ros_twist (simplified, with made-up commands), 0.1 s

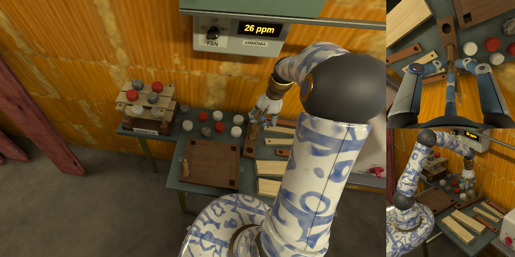R 520 46 967, -1 0 -100, 68 74 0, 21, tips 0 -19 146, 16 10 147, -16 9 147. Base. Head 18 55. Camera 9 173 1556, 55 17 -82, 30 -95 0

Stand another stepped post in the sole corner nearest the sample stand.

twist: {linear: {x: 0.001, y: 0.002, z: -0.005}, angular: {x: 0.00, y: 0.00, z: 0.00}}
gripper: {position: 0.013}
thumb: {thumb_x: 0.000, thumb_y: 0.000, thumb_z: 0.000}
index: {index_x: -0.010, index_y: -0.006, index_z: 0.000}
middle: {middle_x: 0.010, middle_y: -0.006, middle_z: 0.000}
cmd_vel: {linear: {x: 0.000, y: 0.000}, angular: {z: 0.00}}
head: {pan: 0.00, tilt: 0.00}
